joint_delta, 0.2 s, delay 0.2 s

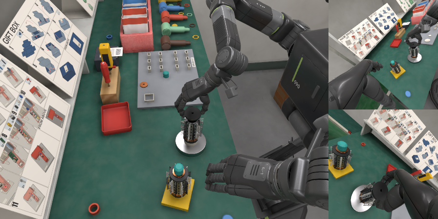R joints 121 15 -105 102 -101 80 -86, 475 1 187, 0 -1 -100, 99 -12 0, 50, tips 16 15 124, 24 80 125, 6 79 125, -10 43 56, -22 42 51. L joints 95 57 -47 79 101 -101 -5, 466 339 333, -11 -15 -98, -80 60 0, 96, tips 15 12 123, 21 -106 124, 4 -106 125, -13 -107 122, -28 -104 102. Torso joints 321. Base. Camera 654 557 840, -10 -67 -74, -98 18 -3

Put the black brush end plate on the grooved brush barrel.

R486499489510482492517485t502521497i499490498m500489497r500500500l500500500 B500500500
